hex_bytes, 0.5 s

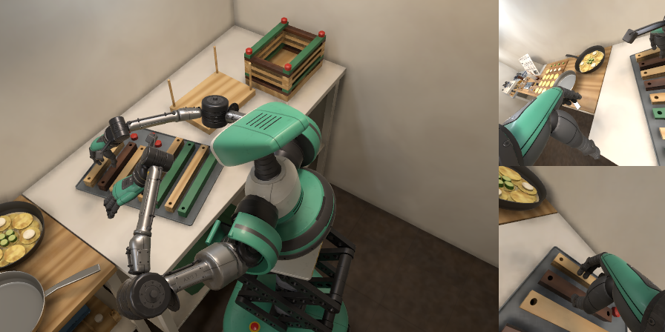R -540 1164 983, 1 100 1, -93 0 36, 39, tips 15 20 124, 23 74 125, 6 75 125, -10 40 66, -21 39 59. L -357 1004 690, 0 100 -1, 99 0 14, 96, tips 15 12 123, 21 -106 124, 4 -106 125, -13 -107 122, -28 -104 102. Base. Camera 1244, -2 77 63, 100 3 0

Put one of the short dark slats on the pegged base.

7477DC83D80080080095C800800800800800800800800800800800800800800800800800800800800800000800800800800800800800800800800800800800800800800800800
